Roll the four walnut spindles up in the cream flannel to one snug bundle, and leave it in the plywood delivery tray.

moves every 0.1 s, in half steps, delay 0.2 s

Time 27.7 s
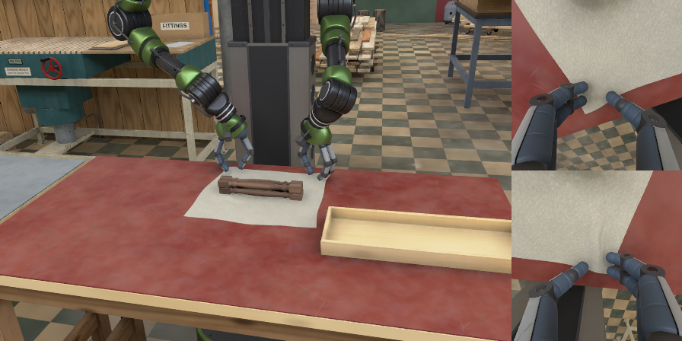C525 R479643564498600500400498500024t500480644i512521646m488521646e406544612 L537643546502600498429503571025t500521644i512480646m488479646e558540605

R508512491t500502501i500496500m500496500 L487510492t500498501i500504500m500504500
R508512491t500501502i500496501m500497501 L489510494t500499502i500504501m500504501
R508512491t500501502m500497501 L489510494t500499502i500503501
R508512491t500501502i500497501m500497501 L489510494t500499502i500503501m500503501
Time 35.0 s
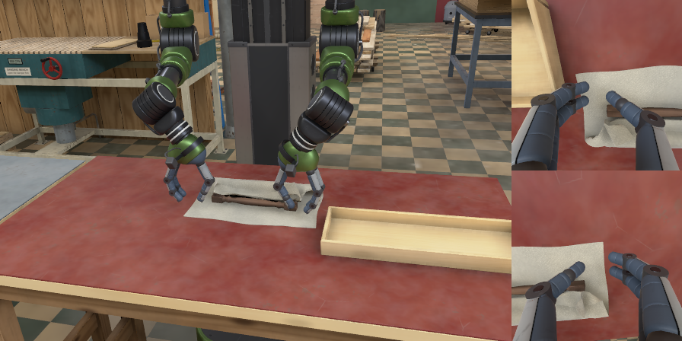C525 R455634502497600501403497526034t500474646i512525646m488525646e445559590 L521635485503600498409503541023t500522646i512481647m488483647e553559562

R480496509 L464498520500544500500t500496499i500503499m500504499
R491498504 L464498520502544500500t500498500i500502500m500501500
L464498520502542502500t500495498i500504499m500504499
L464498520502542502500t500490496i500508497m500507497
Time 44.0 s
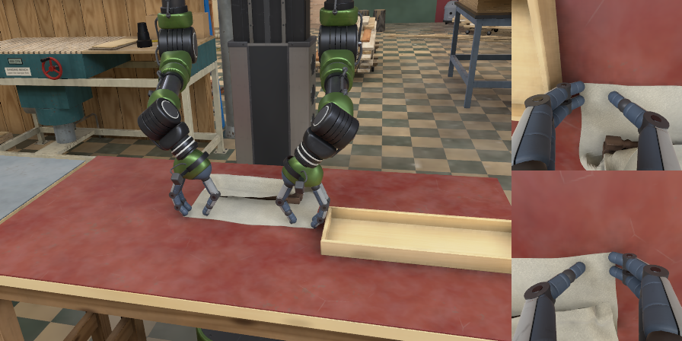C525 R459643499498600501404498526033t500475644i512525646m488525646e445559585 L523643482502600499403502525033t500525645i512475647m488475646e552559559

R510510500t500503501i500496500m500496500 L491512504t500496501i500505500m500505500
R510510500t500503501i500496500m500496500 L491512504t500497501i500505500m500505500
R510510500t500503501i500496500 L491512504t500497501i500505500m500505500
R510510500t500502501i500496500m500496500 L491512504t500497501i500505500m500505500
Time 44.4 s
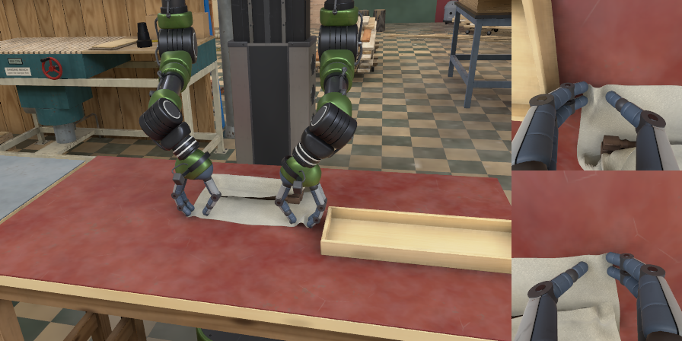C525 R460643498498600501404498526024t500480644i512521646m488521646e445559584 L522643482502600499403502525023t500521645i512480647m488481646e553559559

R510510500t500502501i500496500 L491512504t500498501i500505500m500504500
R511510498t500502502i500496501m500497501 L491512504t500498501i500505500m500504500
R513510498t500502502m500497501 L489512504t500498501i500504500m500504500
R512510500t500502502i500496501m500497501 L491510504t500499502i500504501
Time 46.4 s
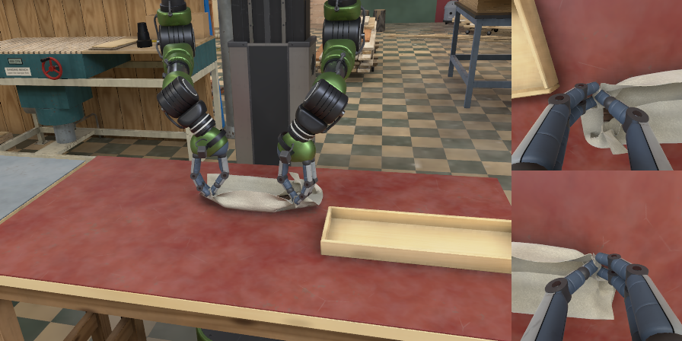C525 R468634508494599490400494503000t500494647i512507648m488506648e442558597 L520634494500599488412506547000t500506646i512495649m488495647e557556574

hold
hold
L502500500
hold
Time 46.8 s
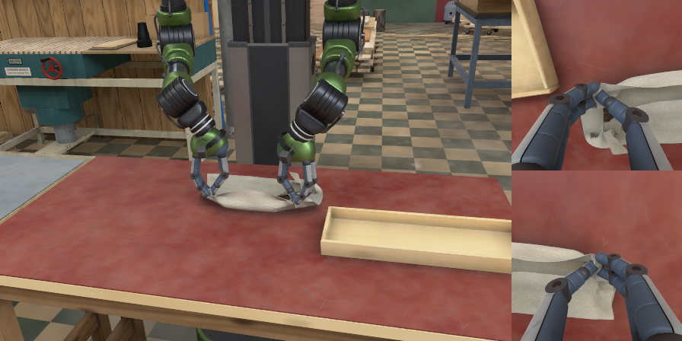C525 R468634508494599490400495503000t500495646i512507648m488506647e442558597 L520634494500599488412506547000t500506646i512495649m488495647e557556573

hold
L500500500
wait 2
R504496511497488506500 L502496513494512497500
R508492522494476511500 L502492523489524494500
R514486535491466515500 L503486537483534491500
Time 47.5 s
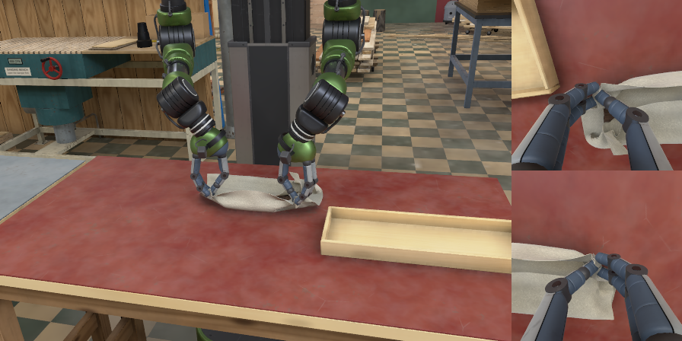C525 R468634508494599490400495503000t500495646i512507648m488506647e442558597 L520634494500599488412506547000t500506646i512495649m488495647e557556573

R516482544489462516500 L506482546481536490500
R517480550489462516500 L509480552481538490500
R519482552489462516500 L511482553483538493500
R519486552487462514500 L511488553483538493500
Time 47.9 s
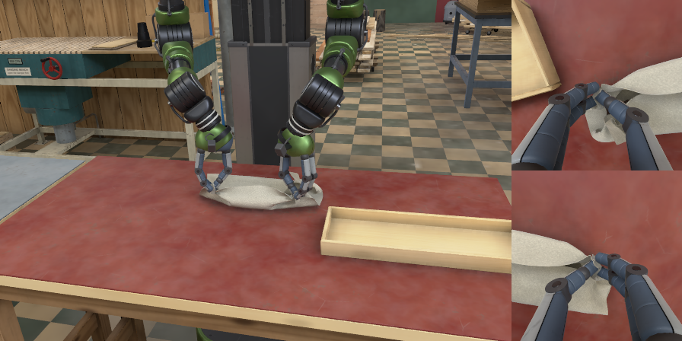C525 R469632512489598484402487487000t500495646i512507648m488506647e440557601 L521633499502598480421514560000t500506646i512495649m488495647e561554579

R517492554487462514500 L513492553483538495500
R515500554486462512500 L514500555481538494500
R514504555486462512500 L515504554480538496500
R513508551486462512500 L513508549480538498500
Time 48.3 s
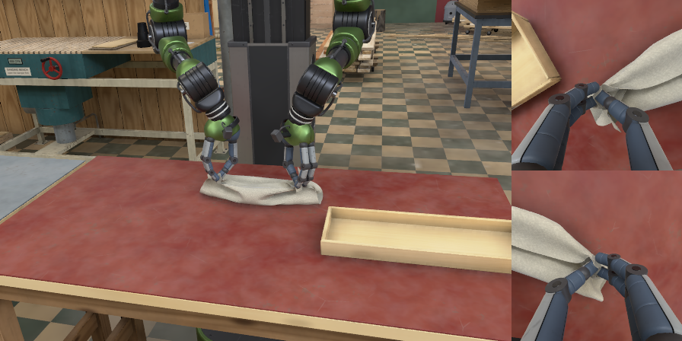C525 R472630521485595474409477467000t500495646i512506648m488506647e433554608 L523630507500595470437524574000t500506646i512495649m488495647e568550587

R510508543486464510500 L512508543482536499500
R507508530488470508500 L509508530486530499500
R505506519491480504500i500485493m500487494 L505506519490520498500t500482491i500516492m500514493
R504504513495488503500t500512493i500490494m500492495 L504504513494512499500t500488493i500511494m500509495
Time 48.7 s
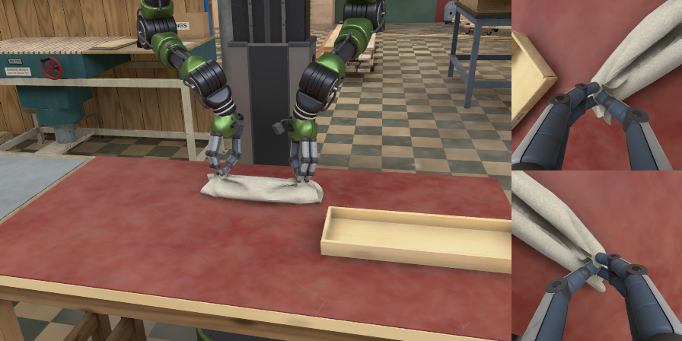C525 R475630529485592463420467450000t500495646i512506648m488506647e424551612 L525631516494591459455534583000t500506646i512495649m488495648e577544594

R503502515t500504497i500495497m500496498 L504502513t500495497i500504497m500504498
R505500519t500490499i500508499m500508499 L507500518t500509499i500491498m500492499
R506498523t500496500i500502500m500502500 L508500524t500502499i500498498m500498499
R508498532t500487500i500511500m500511500 L508498532t500511500i500489499m500489500
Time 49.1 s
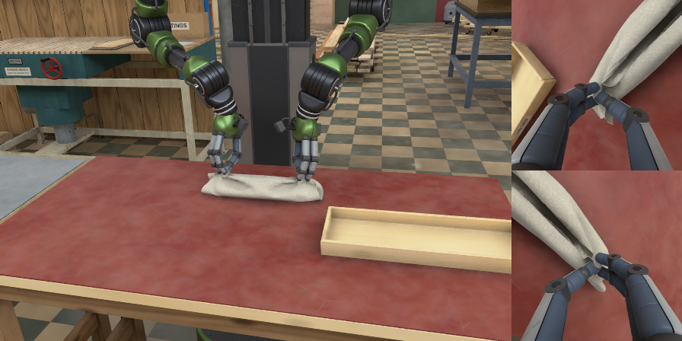C525 R475631532487590458426463444000t500495646i512507647m488507647e420550612 L526632519490589456463538585000t500506646i512495648m488495647e581542595

R508494532t500484500i500516500m500516500 L508494536502500500500t500519500i500484500m500484500
R499484514506492501500i500514500m500514500 L501486529509510498500t500522499m500485500
R486470485512484502500i500509500 L487478516515520497500t500518499
R464462455518476503500 L467474504521528494500t500512499
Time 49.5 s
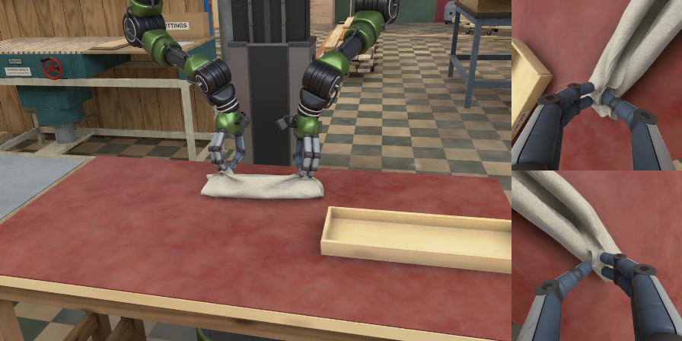C525 R477631537487590458426463444017t500482645i512516647m488516647e415549611 L527631523490589456464538585014t500516645i512485646m488485647e586539596

R445458433520474504500 L448474496522532492500t500500501i500498500
R423466421521472506500 L429482489522534490500t500494501
R408474414519472508500 L415490484523534488500t500501501i500491500m500491500
R393484419516472511500 L410496481523534488500t500512500i500483500m500483500
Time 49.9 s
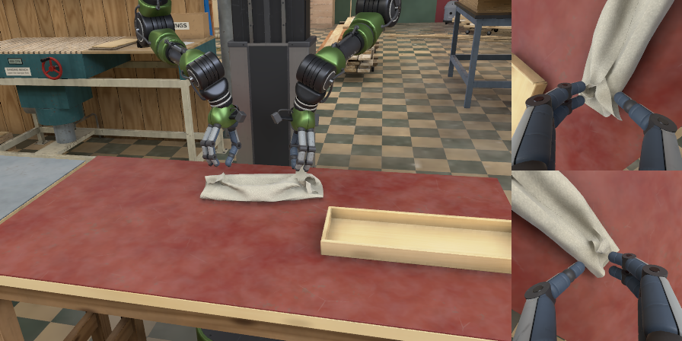C525 R472625532490593464433467433034t500474645i512525647m488525647e426551614 L523628526488593467477530593041t500534644i512476646m488475646e585542591

R380490433512474514500t500496500i500504500m500504500 L412500482521534486500t500521500i500476500m500476500
R369494462507476518500t500488500i500513500m500513500 L421502486513534486500i500482500m500482500
R364496487503478519500t500488500 L435500490505534485500
R362500509499484514500 L454500494499536486500
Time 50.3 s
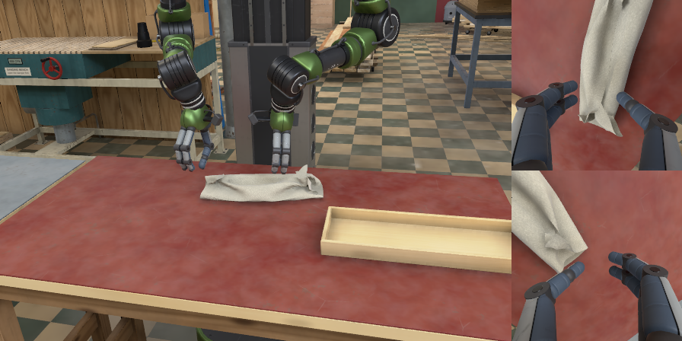C525 R455622519491595471447471420036t500473645i512526647m488526647e442556606 L509627523489598481498519598064t500541645i512460647m488461647e578552573

R366500520496492511500 L472500497499534486500
R378500522 L486500499500524490500
R397500520497500506500
R420500514
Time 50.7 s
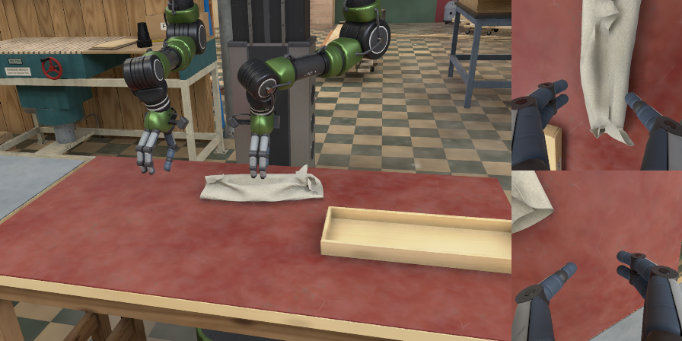C525 R432622518487595470458468415058t500461645i512537647m488537647e450556603 L499627522495599484520517597083t500551645i512451647m488451647e570557562

R441502510
R466500506
hold
hold
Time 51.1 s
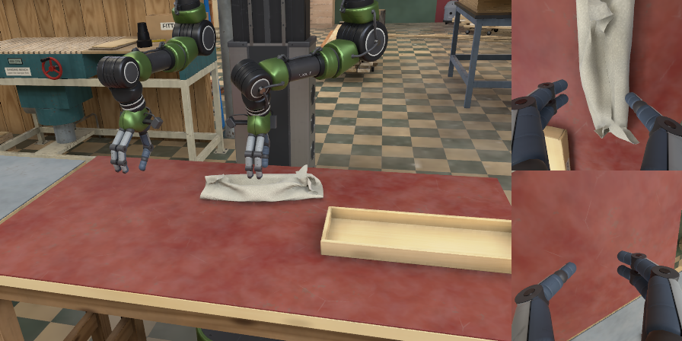C525 R417622520486594469458466416059t500461645i512538647m488538647e455557600 L499627521496599485525516595083t500551645i512450647m488450647e568557560

hold
hold
hold
hold
R500500500
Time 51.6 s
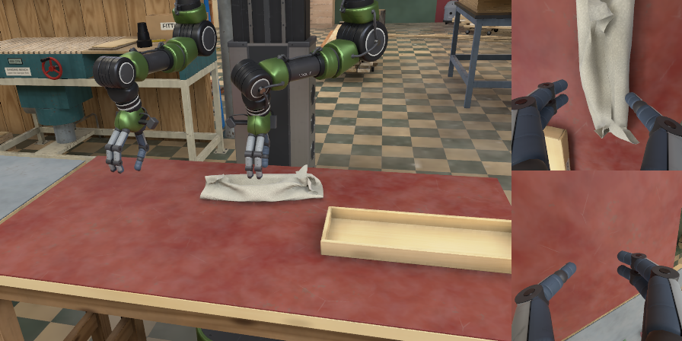C525 R415622520485594469459466416059t500461645i512538647m488538647e455557600 L499627521496599485525516595083t500551645i512450647m488450647e568557560

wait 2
R504506503502510500500t500505500i500495500m500495500 L506498501500486500500t500491500i500508500m500508500
R509512508502520498500 L510498500502472500500t500487500i500512500m500512500
R523518510505528497500t500505500i500495500m500495500 L516496501502460500500t500488500i500512500m500512500
R537518511507530495500t500502500i500498500m500498500 L520496500504456501500t500488500i500512500m500512500
R551514509507532493500t500507499i500494499m500494499 L526496501504456499500t500497500i500502500m500502500
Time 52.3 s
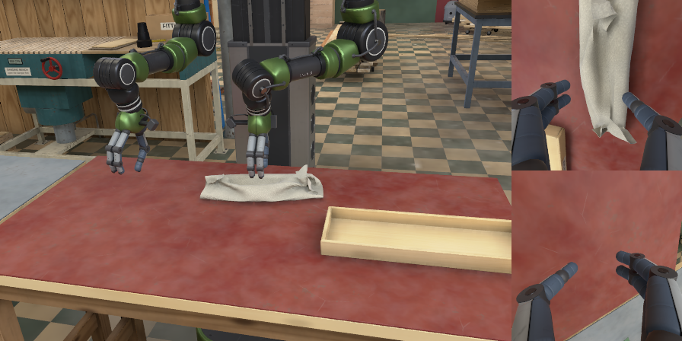C525 R416623521484594470455466418053t500464645i512535647m488535647e455557600 L499627522497599485519515597070t500544645i512457647m488456647e568557561

R562508507507532493500t500503500i500497500m500498500 L531494500504456501500t500492499i500506499m500506499
R568504504507532493500t500508499i500493499m500493499 L533494498504456501500t500499500i500501500m500501500
R571502503507530493500t500498500i500501500m500501500 L533494498504456501500t500494499i500506499m500506499
R573500503507530493500 L533494498502456500500t500500501i500502500m500502500
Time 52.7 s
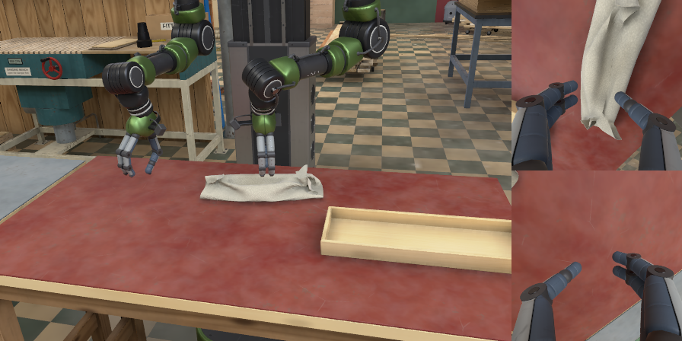C525 R423625522482596477439471426043t500470645i512530646m488530646e453556602 L503626521501599487494513599052t500534645i512465647m488465647e570556565

R571500503506532491500t500496501 L533494498502456500500t500495500i500503500m500503500
R571500503506532491500 L535494498502456500500t500501501i500500501m500500501
R571500503506532491500 L533494498504456503500
R571500503504530491500 L533496498504456503500
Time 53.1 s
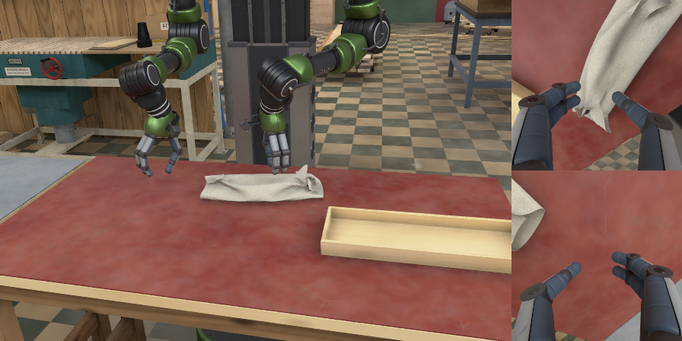C525 R435626523482597485426476437044t500469645i512530646m488530646e450556604 L509625521504599489468511594044t500531645i512469646m488469646e572554571

R571500503504530491500 L533496498502456502500
R571498503504532491500 L533496496502456502500
R571498503504532491500 L533498496502456502500
R572498505504532491500 L533498496502456502500
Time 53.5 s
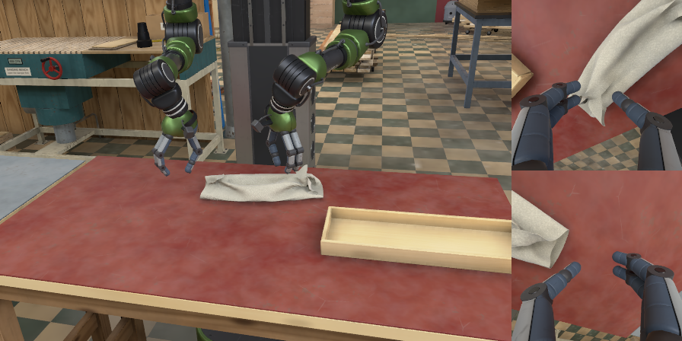C525 R447626523484598491414482452045t500468646i512530646m488531646e446556605 L515624520505600493445509583045t500531646i512469647m488469647e572552578

R570500505504532491500 L533498496502456502500
R569500502502532490500 L533498496502456502500
R565500502502530490500 L531500496502456502500
R557500502502530490500 L527500497502456502500
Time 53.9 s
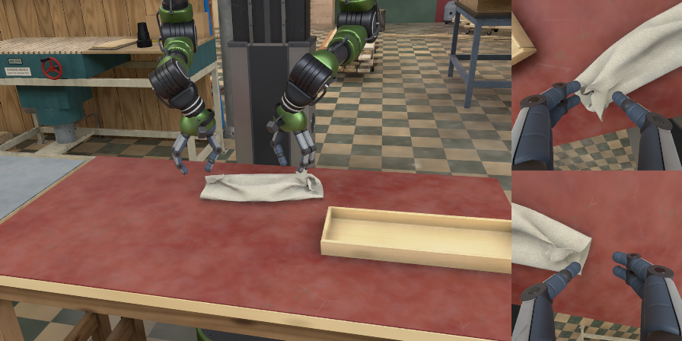C525 R459626524487599496406487468045t500468646i512531646m488531646e442556605 L520624520505600495425507566046t500531646i512469647m488469647e570550586

R544500502502530490500 L521500498502456502500
R532500502500532490500 L516500499502456502500
R520500500500530490500 L511500498502458502500
R512498500499522492500 L506498499500470502500
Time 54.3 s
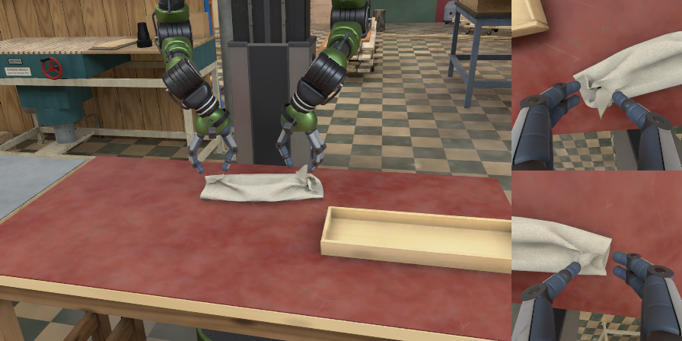C525 R469626524492600499401492486045t500468646i512531646m488531646e439556605 L525624519504600498410505544046t500531646i512469647m488469647e565548592

hold
hold
L500500500
hold
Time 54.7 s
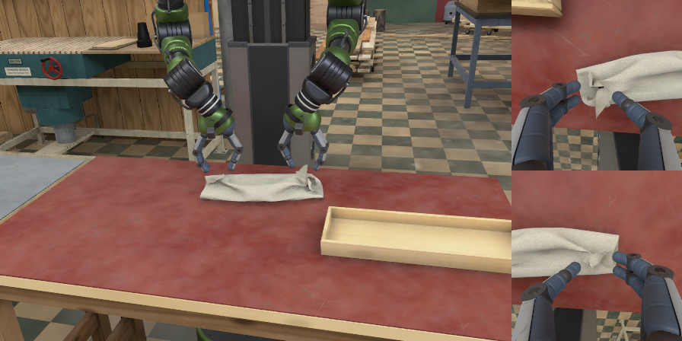C525 R472626524496600500400496500045t500468646i512531646m488531646e439555607 L527624519503600499404503526046t500531646i512469647m488469647e563546595

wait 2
R502512498 L501514496500494500500t500499500i500501500m500501500
R503524496500502500500 L501530492500490500500t500495499i500504499m500504499
R505538495 L502548490502486500500t500498500i500503500m500503500
R505546495 L502556490502484500500t500494499i500505499m500505499
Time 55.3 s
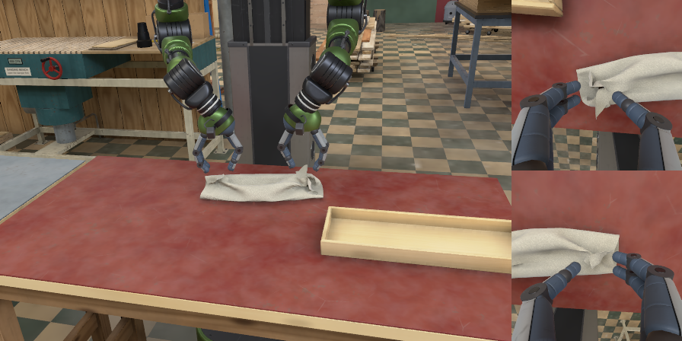C525 R472626524497600500400497500045t500468646i512531646m488531646e439555607 L527624519503600499403503525045t500531646i512469647m488469647e563546596

R503540496 L501550494500488500500t500501500i500501500m500501500
R502530498t500505499i500496500m500497500 L501536496t500496500i500504500m500504500
R500518500t500505499m500496500 L500522500t500496500i500504500m500504500
Rt500505500i500495500m500496500 L500512502i500504500m500505500
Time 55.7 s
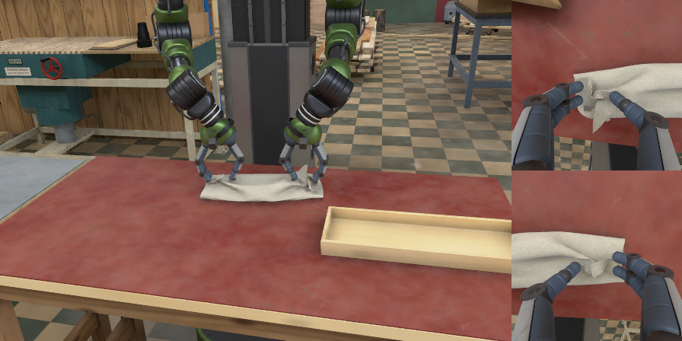C525 R473633523497600500400497501045t500468646i512531646m488531646e439556605 L527633517503600500402503517037t500527645i512473646m488473646e561548593

R500506502t500504500i500496500m500496500 L500506502t500495500i500504500m500505500
Rt500504500i500496500m500496500 L500504500t500496500i500504500m500504500
R500504500500502500500t500504500i500496500m500496500 Lt500496500i500504500m500504500
Rt500504500i500496500m500496500 Lt500495500i500504500m500504500
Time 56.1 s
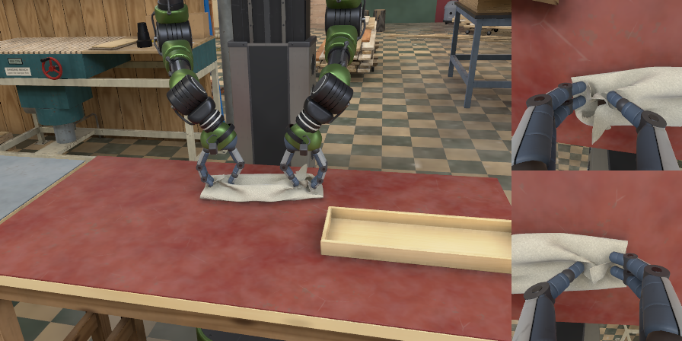C525 R473635523497600500400497501035t500474645i512526646m488526646e439556604 L527636517503600500401503516028t500523645i512477646m488478646e561548592

R500498500t500504500i500496500m500496500 L500496502i500504500m500504500
R499492504t500504500i500496500m500496500 L499492504t500496500i500504500m500504500
R501484508t500504500i500496500m500496500 L502482513t500495500i500504500m500504500
R500478512t500504500i500496500m500496500 L502476521i500504500m500504500
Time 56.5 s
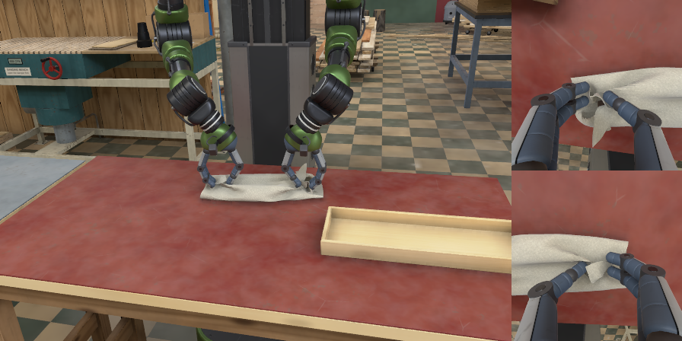C525 R473636523497600500400497502026t500478645i512521646m488522646e439556604 L527636517503600499401503516018t500517645i512482646m488482646e561548592

R500480512t500504500i500496500m500496500 L504476521t500495500i500504500m500505500
R500484510t500504500i500496500m500496500 L503482517t500495500i500504500m500505500
Rt500504500i500496500m500496500 L502490511t500495500i500504500m500505500
R499496504t500504500i500496500m500496500 Lt500495500i500504500m500505500
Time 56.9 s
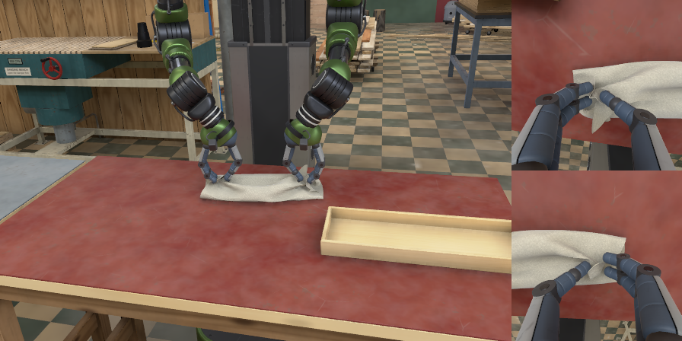C525 R473633525497600500400497502016t500483645i512516646m488517646e438555606 L527633519503600499401503516008t500512645i512486646m488487646e562546595

Rt500504500i500496500m500496500 Lt500495500i500505500m500505500
Rt500504500i500496500m500496500 Lt500495500i500505500m500505500
R500500500t500504500i500496500m500496500 Lt500495500i500505500m500505500
Rt500504500i500496500m500496500 Li500505500m500506500
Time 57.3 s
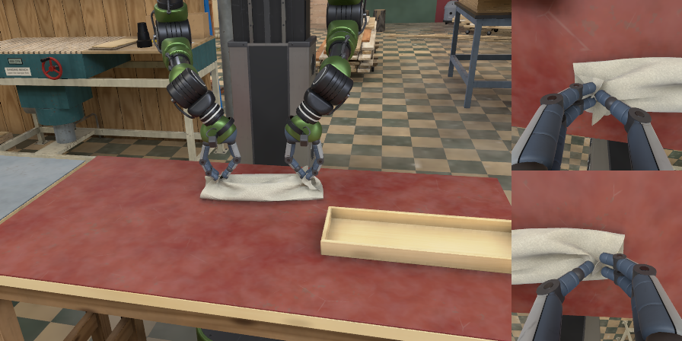C525 R473632525497600500400497502007t500488645i512512646m488513646e438555607 L527632521503600499401503516000t500506645i512491646m488493647e563546597

Rt500504500i500495500m500496500 Lt500498499i500506500m500507499
Rt500504500i500495500m500496500 Lt500496498i500505499m500505498
Rt500504500i500495500m500496500 Lt500489496i500507497m500509496
Rt500504500i500495500m500496500 Lt500483492i500510494m500512493
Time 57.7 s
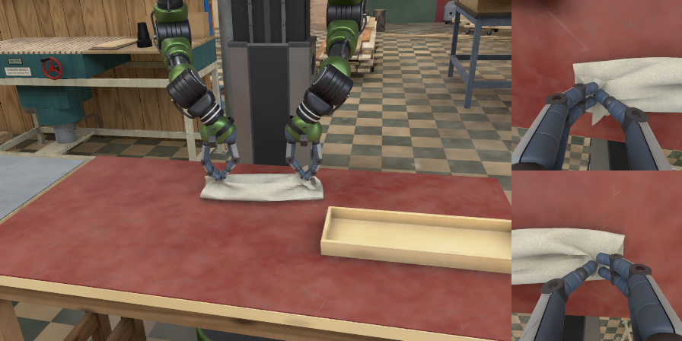C525 R473632525497600500400497502000t500493645i512507646m488508646e438555607 L527632521503600499401503516000t500506647i512494648m488494649e563546597

Rt500505500i500495500m500495500 Lt500481490i500513493m500515492
Rm500494499 Lt500482490
Rt500506498i500495498m500495498
Rt500512494i500490495m500490495
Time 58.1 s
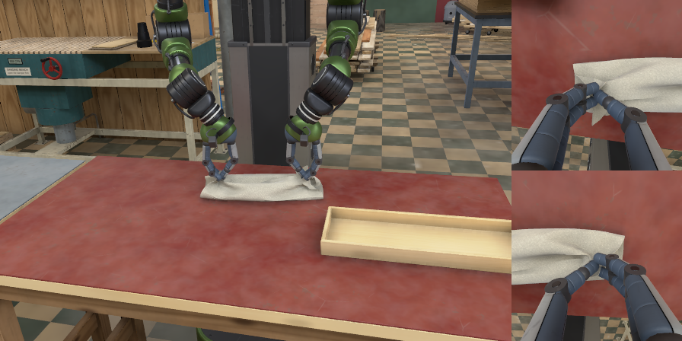C525 R473632525497600500400497502000t500495647i512504648m488506648e438555607 L527632521503600499401503516000t500504646i512495647m488496647e563546597

Rt500518490i500486493m500486493
Rt500518490i500486493m500485493
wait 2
R500498510498500500500 L502498511498498502500
R500498522494500501500 L504498521494498501500
R499498536486500501500 L506498536486500501500
R500500547475500502500 L508500544477500502500
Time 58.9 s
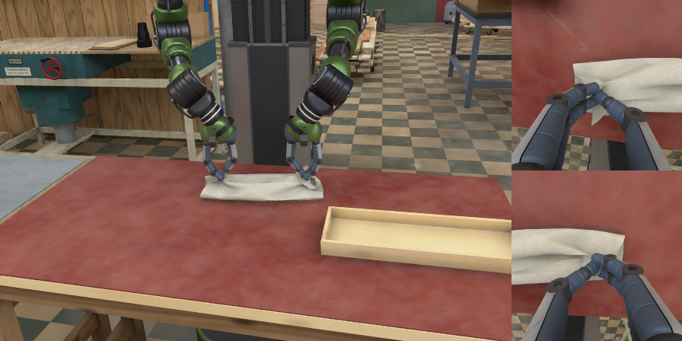C525 R473632526497600500400497502000t500496646i512501647m488505647e438555607 L527632521503600499401503516000t500504646i512495647m488496647e563545597

R500502553469500502500 L509502550471500503500
R499504551467500502500 L509504550467500502500
R499504536471500503500 L509504538471500503500
R500504524475500504500 L510504524475500502500
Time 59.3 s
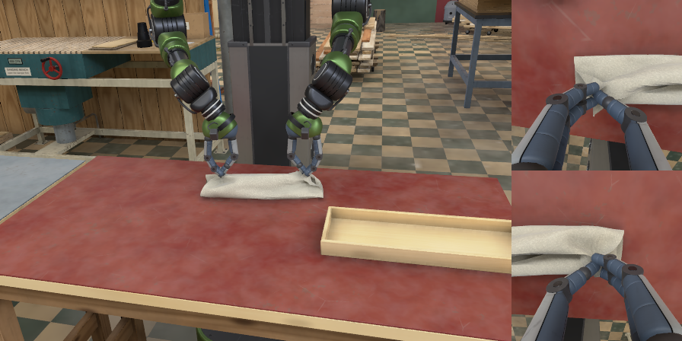C525 R473632532496599488400496502000t500496646i512501647m488506647e432551617 L528632527502599488401504515000t500503646i512495647m488496647e569539605

R502504513479500502500 L508504510482500501500e666478392
R501504506484498501500 L502500502487500504500e635486387
R500502502
L496498499
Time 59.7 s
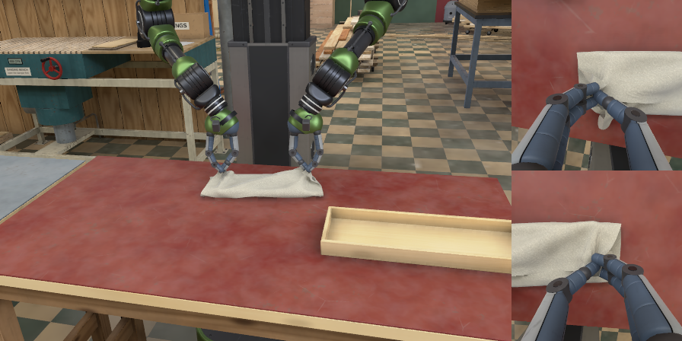C525 R473632538494596473400495503000t500497646i512501647m488506647e421545623 L530632533502596474401506515000t500503646i512495647m488496647e596532598

hold
hold
hold
hold
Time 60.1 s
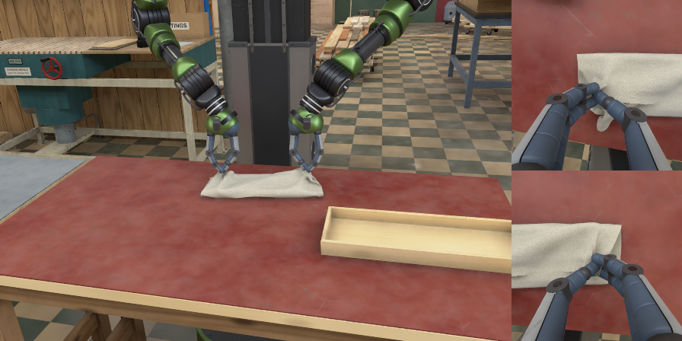C525 R473633538494595469400495503000t500497646i512501647m488506647e419544624 L530632532500596471401504514000t500503646i512495647m488496647e605531589

hold
R501500496
hold
hold
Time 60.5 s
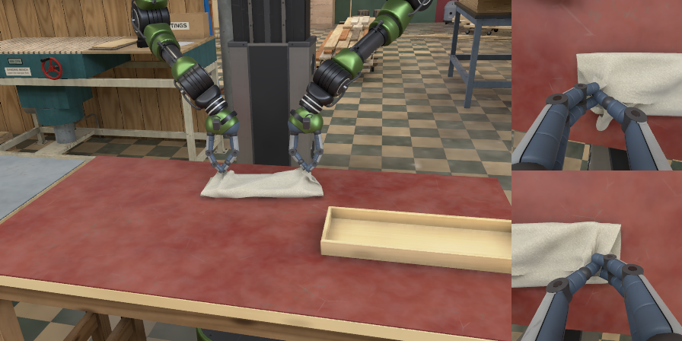C525 R473633538494595469400495503000t500497646i512501647m488506647e419544624 L530632533500596471401504514000t500503646i512495647m488496647e605531589

hold
R497496495506502499500 L503498496505498495500e450506550
R496492491512504500500 L499494492511498496500
R496490487516504501500 L494488487515496497500
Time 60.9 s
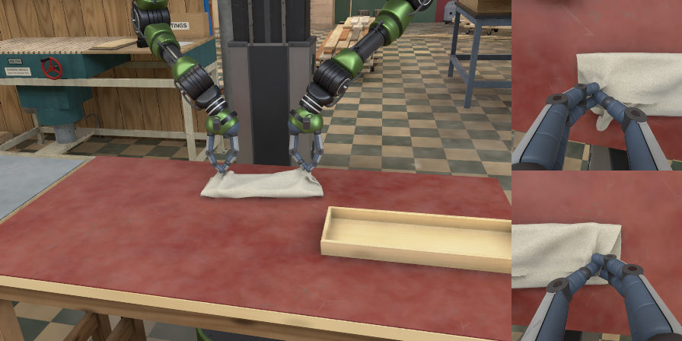C525 R473633537494595469400495503000t500497646i512501647m488506647e419544624 L530632532500596471401505514000t500503646i512495647m488496647e605531589

R494488487518504501500 L488486486516496499500
R493482472522506500500 L487480469523496498500
R489474449529508499500 L489476449529494497500
R487474428535510500500 L489476425533490496500
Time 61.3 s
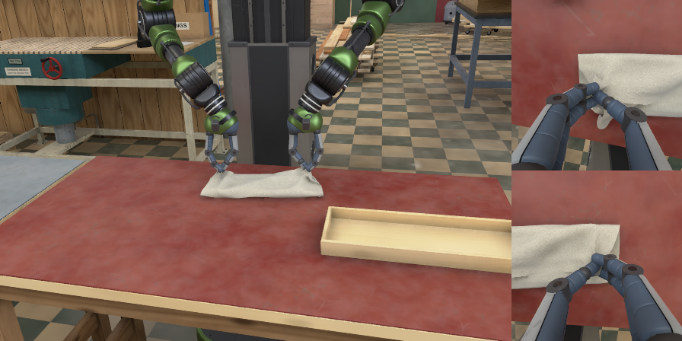C525 R472631536493597476400494504000t500497646i512501647m488506647e424546623 L529631531503597478401506513000t500503646i512495647m488496647e589533602

R487480414537510499500 L492482413538490495500
R488492408539510499500 L492494409540490493500
R491500407539510499500 L493502407540490493500
R490510409539510499500 L494514411538490495500
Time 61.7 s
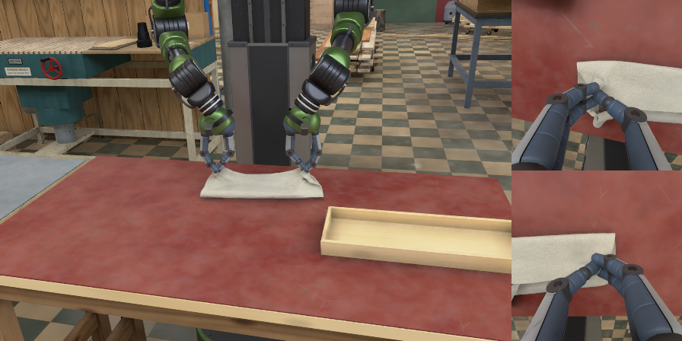C525 R471627527493600494401494508000t500496646i512501647m488505647e436553613 L527627521505600495401506509000t500503646i512495647m488496647e567543600

R492520413539510499500 L494524413538490495500
R493534417537512497500 L494536422537490497500
R494546424537512497500 L493546426537490497500
R494552434537512497500 L494552436537488497500
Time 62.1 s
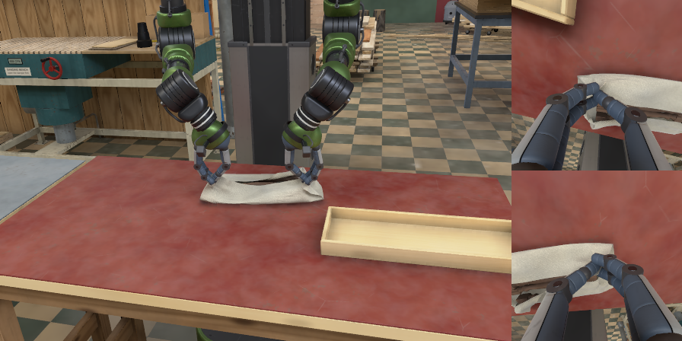C525 R469629512495598518401492513000t500496646i512501647m488505647e443559588 L526629507508598518400507505000t500503646i512495647m488496647e557555578

R494552444535510496500 L494554444537488497500m500514494
R495542460529508497500 L497542461531490498500
R496528477519506497500 L498528475520494500500
R499514492t500512493i500492495m500490495 L500514490t500488493i500509495m500509495
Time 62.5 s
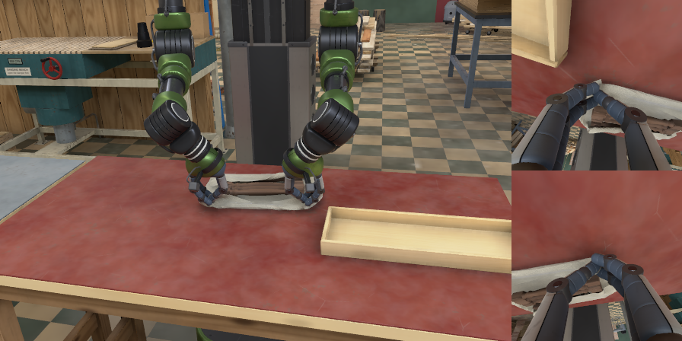C525 R468637500499592539402491517000t500496646i512501647m488505647e446558563 L525638495508591540400509500000t500503646i512495647m488496647e552559554

Rt500498497i500504498m500501498 Lt500502497i500498498m500497498
R500500502500500500500t500486500i500516500m500512500 Lt500515499i500488499m500486499
Rt500483500i500518500m500515500 Lt500518500i500485500m500484500
Rt500484501m500515500 Lt500516501i500486501m500485501
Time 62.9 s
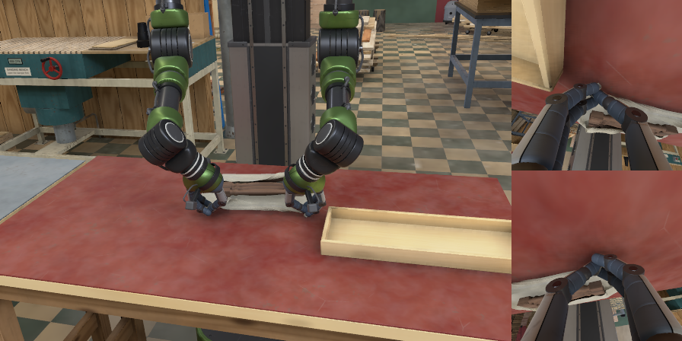C525 R468641497501588547402491519000t500496645i512502646m488505646e446556553 L525641492507587549400509498000t500504645i512495646m488496646e550559545

Rt500493500m500507500 Lt500507501i500493501m500493501
R500500502 L500500500
hold
R501492506 L499492504
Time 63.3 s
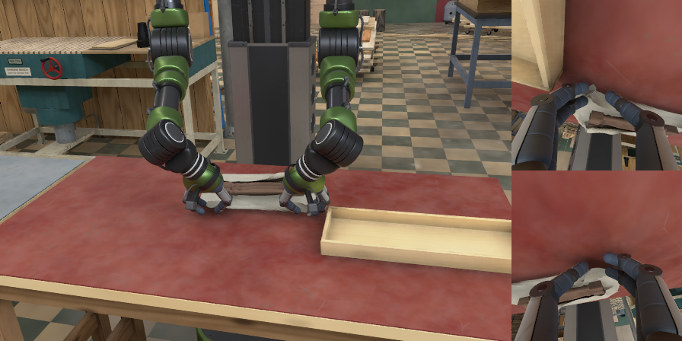C525 R468641497501588547402490519024t500479645i512519646m488520646e446556553 L525642492507587548400509498024t500521645i512480647m488480647e550559545

R501482508498500500500 L501482508498500500500
R501466518490496500500 L501464518490504500500
R502450533480492500500 L504450533481508503500
R505442562473488501500 L507440560473512503500
